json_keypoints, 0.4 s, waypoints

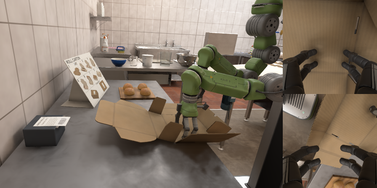R 428 -165 71, 19 -2 -98, 86 48 16, 49, tips 18 -32 131, 18 32 131, -18 32 131, -18 -32 131. L 542 62 -6, 1 0 -100, 0 100 0, 66, tips 19 41 142, 18 -41 142, -18 -41 143, -18 41 143. Base. Camera 846 730 404, -14 -93 -33, -99 13 5
{"right": {"points": [404.2, -161.9, 189.1, 398.0, -181.0, 66.0, 457.1, -148.0, 76.9], "thumb": [18.4, -32.2, 130.6], "index": [18.4, 32.4, 130.7], "middle": [-18.4, 32.1, 130.5], "ring": [-18.4, -32.0, 130.8]}, "left": {"points": [540.7, 62.5, 113.6, 542.1, 105.2, -6.5, 541.9, 19.0, -6.2], "thumb": [18.8, 41.2, 142.2], "index": [18.4, -41.0, 142.5], "middle": [-18.4, -40.7, 142.7], "ring": [-18.4, 40.9, 142.6]}, "base": [0.0, 0.0, 0.000]}

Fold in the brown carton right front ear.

{"right": {"points": [348.9, -180.9, 173.3, 339.2, -199.9, 50.3, 406.2, -198.5, 63.9], "thumb": [18.4, -32.5, 130.2], "index": [18.4, 32.9, 131.3], "middle": [-18.4, 32.0, 130.6], "ring": [-18.4, -31.7, 131.2]}, "left": {"points": [539.7, 62.8, 103.3, 540.0, 106.8, -16.8, 540.0, 18.3, -16.6], "thumb": [18.8, 41.2, 142.1], "index": [18.4, -42.8, 143.6], "middle": [-18.4, -41.2, 143.1], "ring": [-18.4, 41.8, 144.5]}, "base": [-0.2, 0.1, 0.001]}
